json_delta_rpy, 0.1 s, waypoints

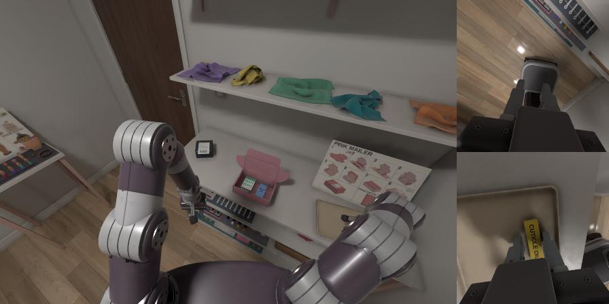R 294 -634 22, -8 -23 -97, -96 27 1, 34. L 362 128 168, 4 0 -100, 0 -100 0, 30. Base. Camera 24 -4 858, 72 -1 -70, -1 -100 0

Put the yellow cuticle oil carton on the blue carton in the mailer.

{"right": {"position": {"x": 0.0, "y": 0.1, "z": 0.2}, "grip": 0.18}, "left": {"position": {"x": 0.0, "y": 0.2, "z": -0.1}, "rotation": {"roll": -0.3, "pitch": -0.5, "yaw": 0.1}}, "base": {"forward": -0.2, "left": -0.2, "turn_left": 0.1}}
